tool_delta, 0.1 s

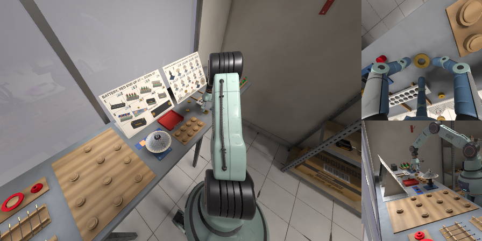R 191 628 688, 0 100 0, -98 0 21, 52, tips 0 -34 147, 29 17 146, -29 17 146. Base. Camera 673, 0 74 67, 100 0 0

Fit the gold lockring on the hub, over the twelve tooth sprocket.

R500500501500500500501t500500500i500500500m500500500 B500500500
